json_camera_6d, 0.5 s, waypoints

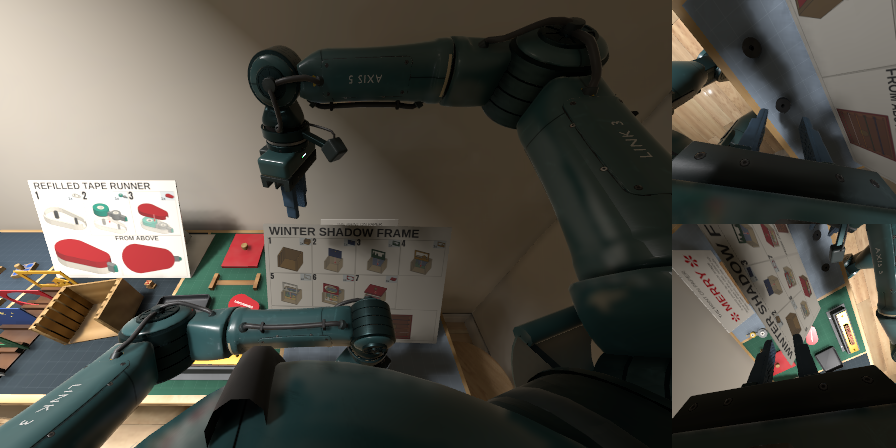R -74 -34 428, 0 73 68, -30 65 -70, 26. L 53 301 474, 0 73 68, 70 -49 52, 44. Base. Head -17 43. Camera 608, 0 -73 -68
{"right": {"position": [-0.074, -0.034, 0.428], "rotation": [0.955, 0.205, -0.214, -0.296, 0.651, -0.699], "gripper": 0.026}, "left": {"position": [0.053, 0.301, 0.474], "rotation": [-0.712, -0.479, 0.514, 0.702, -0.489, 0.518], "gripper": 0.044}, "base": [0.000, 0.000, 0.000], "head": [-0.295, 0.751]}

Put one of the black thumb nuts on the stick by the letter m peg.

{"right": {"position": [-0.074, -0.034, 0.428], "rotation": [0.955, 0.205, -0.214, -0.296, 0.651, -0.699], "gripper": 0.026}, "left": {"position": [0.050, 0.339, 0.510], "rotation": [-0.712, -0.479, 0.513, 0.702, -0.489, 0.518], "gripper": 0.044}, "base": [0.000, 0.000, 0.000], "head": [-0.295, 0.751]}
